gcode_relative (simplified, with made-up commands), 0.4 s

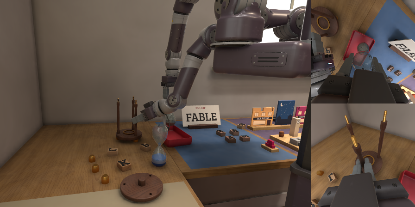R 475 249 106, 79 36 -50, 41 -91 0, 12. L 456 59 181, 0 0 -100, -2 -100 0, 55. Base. Camera -255 704 365, 77 -60 -21, -61 -79 3

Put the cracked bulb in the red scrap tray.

T1 G91 G1 X0.0 Y0.0 Z0.0 A0.0 B0.0 C0.0 S0.0
T2 G91 G1 X-4.3 Y-2.3 Z-9.1 A0.0 B0.0 C0.0 S52.7
